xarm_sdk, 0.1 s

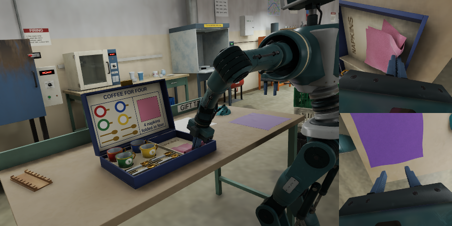R 361 -305 144, 1 10 -99, 100 -4 1, 50. L 330 409 38, 38 0 -92, -92 2 -38, 3. Base. Camera -376 1125 449, 75 -62 -24, -66 -75 -10
right.set_servo_cartesian([360.7, -305.1, 144.1, 179.5, -5.7, 87.7])
right.set_gripper_position(387)
left.set_servo_cartesian([329.9, 409.1, 38.4, -157.7, 0.3, -91.1])
left.set_gripper_position(20)
base.move(0.0, 0.0, 0.0)

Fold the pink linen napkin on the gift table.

right.set_servo_cartesian([360.8, -305.1, 144.1, 179.5, -5.7, 87.7])
left.set_servo_cartesian([328.0, 409.3, 38.5, -157.9, 0.4, -91.1])
left.set_gripper_position(1)
base.move(0.0, 0.1, 0.0)
